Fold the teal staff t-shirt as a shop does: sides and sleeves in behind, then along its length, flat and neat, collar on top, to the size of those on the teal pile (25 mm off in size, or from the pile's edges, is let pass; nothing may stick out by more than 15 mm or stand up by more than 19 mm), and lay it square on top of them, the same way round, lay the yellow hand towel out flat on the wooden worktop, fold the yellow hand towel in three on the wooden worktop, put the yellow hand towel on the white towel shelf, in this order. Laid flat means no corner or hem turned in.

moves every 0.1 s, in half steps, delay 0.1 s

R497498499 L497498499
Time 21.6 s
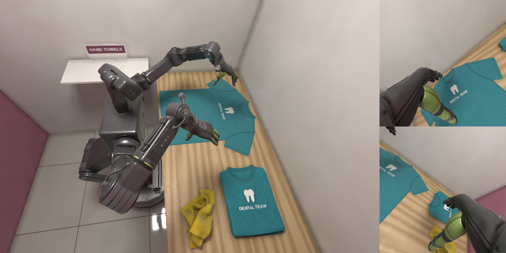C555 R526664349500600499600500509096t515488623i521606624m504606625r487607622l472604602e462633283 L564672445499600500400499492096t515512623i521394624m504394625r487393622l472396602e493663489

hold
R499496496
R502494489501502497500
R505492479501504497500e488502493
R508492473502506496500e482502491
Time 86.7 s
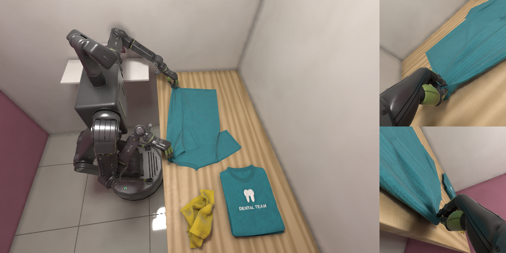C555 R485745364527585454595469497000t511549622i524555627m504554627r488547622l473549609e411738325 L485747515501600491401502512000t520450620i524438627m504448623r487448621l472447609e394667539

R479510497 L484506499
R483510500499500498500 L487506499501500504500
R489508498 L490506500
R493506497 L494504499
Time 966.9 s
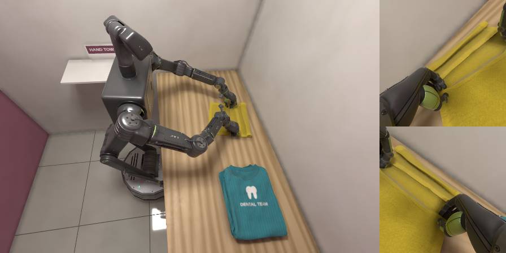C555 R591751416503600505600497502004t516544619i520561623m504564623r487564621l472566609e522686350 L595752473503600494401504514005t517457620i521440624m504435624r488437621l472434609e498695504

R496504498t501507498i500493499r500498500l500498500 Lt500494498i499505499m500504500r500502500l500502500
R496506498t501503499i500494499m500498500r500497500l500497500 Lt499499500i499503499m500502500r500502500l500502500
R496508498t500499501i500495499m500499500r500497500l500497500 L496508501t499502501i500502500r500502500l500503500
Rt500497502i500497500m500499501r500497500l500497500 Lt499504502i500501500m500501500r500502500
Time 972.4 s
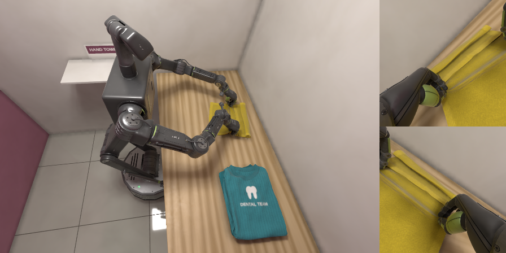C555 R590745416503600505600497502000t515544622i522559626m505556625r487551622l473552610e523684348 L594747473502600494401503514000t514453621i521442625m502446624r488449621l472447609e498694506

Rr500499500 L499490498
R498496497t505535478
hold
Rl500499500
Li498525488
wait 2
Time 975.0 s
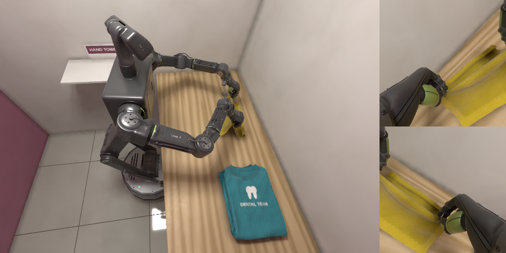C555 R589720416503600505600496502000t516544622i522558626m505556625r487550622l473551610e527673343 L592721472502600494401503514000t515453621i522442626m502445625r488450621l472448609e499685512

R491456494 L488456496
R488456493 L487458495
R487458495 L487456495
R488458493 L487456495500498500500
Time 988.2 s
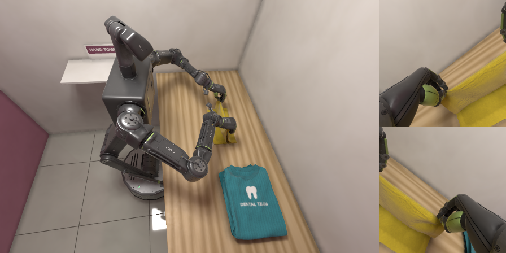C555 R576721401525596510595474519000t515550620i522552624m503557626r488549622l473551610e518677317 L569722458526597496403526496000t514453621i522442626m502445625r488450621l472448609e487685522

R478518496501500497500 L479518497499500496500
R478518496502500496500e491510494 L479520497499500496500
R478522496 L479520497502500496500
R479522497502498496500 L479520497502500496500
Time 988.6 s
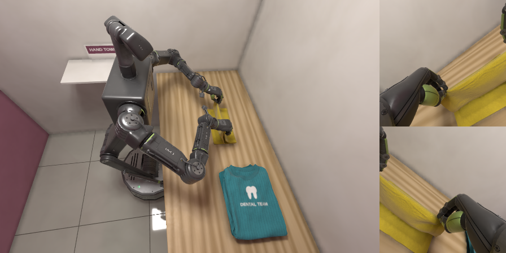C555 R572725401527596511594471519000t515550620i522552624m503557626r488549622l473551610e516680316 L565726457528596496404528496000t514453621i522442626m502445625r488450621l472448609e483687522

R479522497 L479522497499500496500
R481520496501500497500 L482522498499500496500
R482522498499500496500 L483522497
R483524497 L483522497501500497500
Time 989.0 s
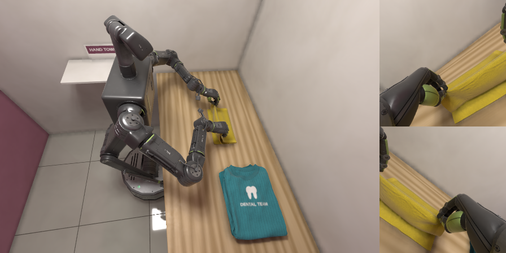C555 R568730400529595511593469520000t515550620i522552624m503557626r488549622l473551610e514684315 L561732457531595496405531496000t514453621i522442626m502445625r488450621l472448609e479689523

R484524499501500497500 L483524497
R486524497502500496500 L486524497499498496500
R486522497 L489522498
R491518497501502497500e496510501 L489516498501500497500
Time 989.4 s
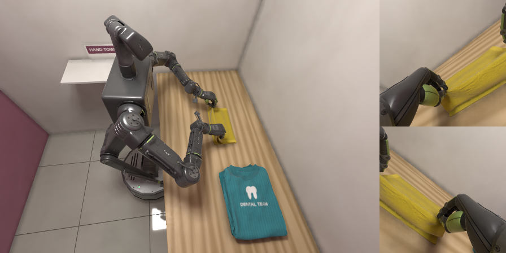C555 R565736400532594512592467520000t515550620i522552624m503557626r488549622l473551610e511688315 L558737457534594496406533495000t514453621i522442626m502445625r488450621l472448609e476692522

R492512498e499504503 L492512498
R494508499 L494508499
L497504499
hold
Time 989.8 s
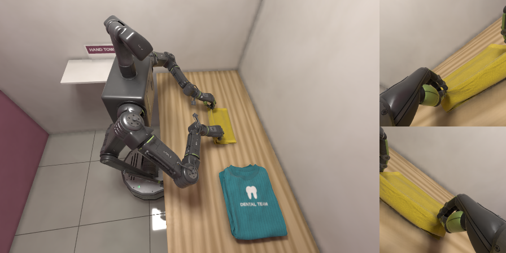C555 R564739400533594512592466519000t515550620i522552624m503557626r488549622l473551610e511689315 L557740457534594496406534496000t514453621i522442626m502445625r488450621l472448609e475693522

hold
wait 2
R499494498 L502492499
R502488499 L504486499
R506482498 L506480498
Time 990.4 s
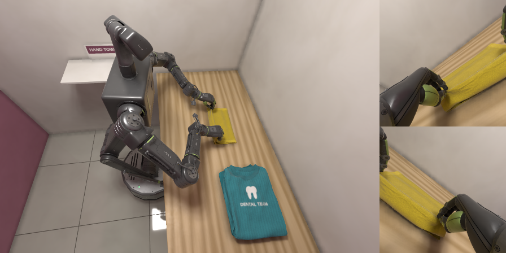C555 R564738400532594512592466519000t515550620i522552624m503557626r488549622l473551610e511688315 L557740457534594496406534496000t514453621i522442626m502445625r488450621l472448609e476693522

R509476499 L507476500
R513472501499498503500 L512472499501500502500
R516470501 L516468501499500503500e521482503
R519468499499500503500 L517468500
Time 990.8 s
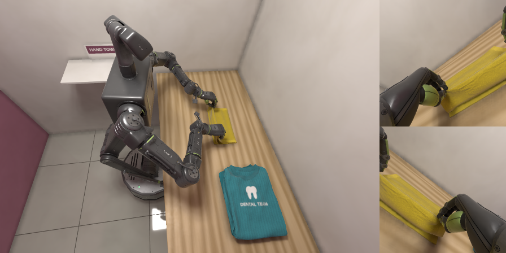C555 R567733400531594512592467520000t515550620i522552624m503557626r488549622l473551610e513685315 L560735457533594497406533496000t514453621i522442626m502445625r488450621l472448609e479690522

R519470499 L517470500501500502500
R519470499501500502500 L519470499499500503500
R519472499499500503500 L520470501499500503500
R522472500e515474504 L520472501
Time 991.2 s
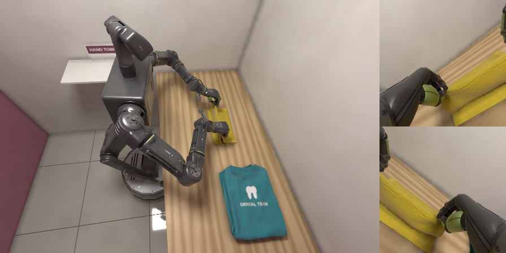C555 R572727401529595512593469520000t515550620i522552624m503557626r488549622l473551610e515681316 L565728457531595496405531496000t514453621i522442626m502445625r488450621l472448609e483688522

R523474501499500503500 L523474501501500502500
R523474501 L524474503
R524474500 L524474500499500503500
R524474500499500503500 L524474500
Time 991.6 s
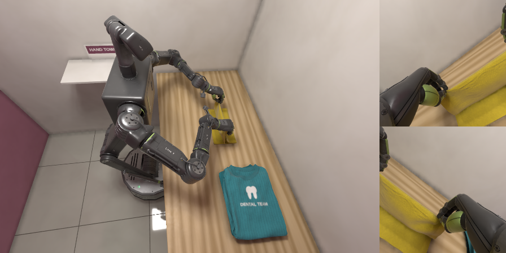C555 R577722401528595511593470520000t515550620i522552624m503557626r488549622l473551610e518677317 L570723458530595496405529496000t514453621i522442626m502445625r488450621l472448609e486686521

R527474501 L526474502499500503500
R527476501 L526476502
R527478501499500503500 L528478502501500502500
R527480501 L528480502
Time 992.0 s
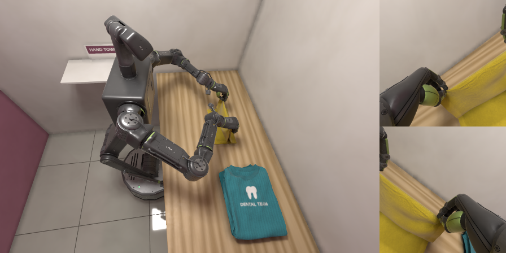C555 R583717402526596511594472520000t515550620i522552624m503557626r488549622l473551610e520673319 L576718458528596496404528496000t514453621i522442626m502445625r488450621l472448609e491684519

R528482502 L527480501499500503500
R530484501498502501500 L527482501
R529484500499502503500 L530484501
R530482501e510482515 L530484501501500502500e524486489
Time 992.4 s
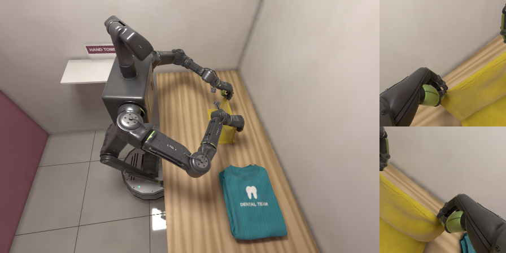C555 R590714402524597510595474520000t515550620i522552624m503557626r488549622l473551610e523671323 L582715459526596496404526496000t514453621i522442626m502445625r488450621l472448609e495683517

R532484500e511482517 L530484501
R532486500498500501500 L530484501501500502500
R530486501 L530486501
R532488500501500502500 L533488502
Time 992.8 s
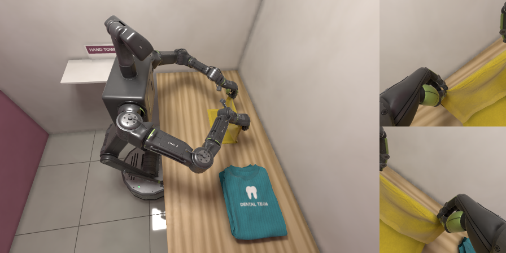C555 R597711403523597510595476520000t515550620i522552624m503557626r488549622l473551610e525667326 L590712459524597496403524496000t514453621i522442626m502445625r488450621l472448609e500680514

R533490502501500502500 L533490502498500501500
R534494501 L533492502499498503500
R533496502498500501500 L536494502
R536498500 L538500503501500502500
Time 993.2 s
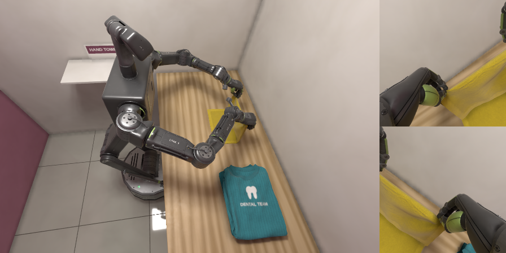C555 R606710404521597510595477520000t515550620i522552624m503557626r488549622l473551610e527666331 L599711460523597496403523495000t514453621i522442626m502445625r488450621l472448609e504679510

R537500501501500502500 L536500502
R527504501 L526502502
R514506500500500500500 L514506500500500500500
R503514498 L503512498
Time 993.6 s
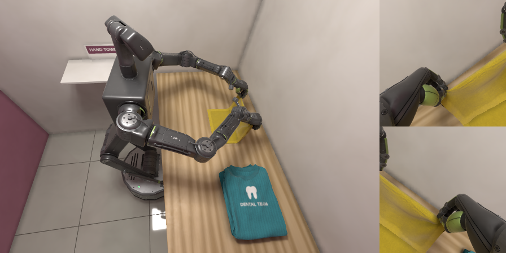C555 R612711404520598510596479520000t515550620i522552624m503557626r488549622l473551610e528666336 L605712461522597496402522496000t514453621i522442626m502445625r488450621l472448609e507679507

R498520497 L499514498
R496520498 L497514499
R497514499 L497512499
R499506498
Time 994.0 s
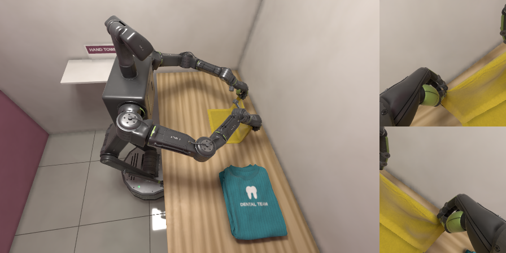C555 R612715404520598510596479520000t515550620i522552624m503557626r488549622l473551610e527669337 L605716461522597496402522496000t514453621i522442626m502445625r488450621l472448609e507680506

Re505492507
R496498498
hold
hold
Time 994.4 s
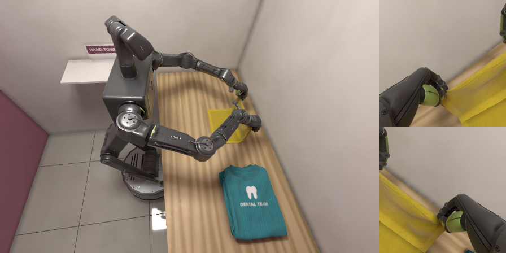C555 R612716404520597510596478520000t515550620i522552624m503557626r488549622l473551610e528668337 L605716461522597496402522496000t514453621i522442626m502445625r488450621l472448609e507681506

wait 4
R493496497 L493496497
R488496496 L489496498
R482494495498500501500 L483496497501500502500
R479494495 L479496497
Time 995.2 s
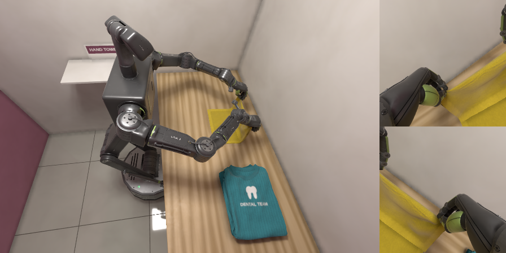C555 R611716404520598510596479520000t515550620i522552624m503557626r488549622l473551610e527668336 L604716461522597496402522496000t514453621i522442626m502445625r488450621l472448609e506681507

R475492495 L473496496
R471494496 L471494496
R471494496 L471494496e490496514
R471496496 L471496496500498500500
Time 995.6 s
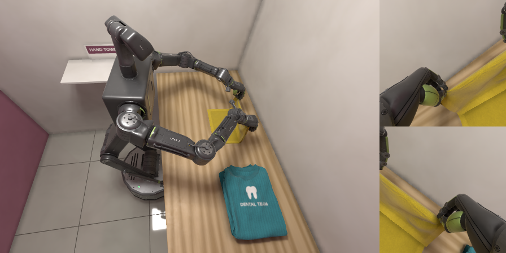C555 R606715404520598509596479520000t515550620i522552624m503557626r488549622l473551610e526668332 L599715460521598496402521496000t514453621i522442626m502445625r488450621l472448609e504681510

R469496494 L469498497
R468498495 L469498497
R468498495 L471496496
R468498495 L469498497
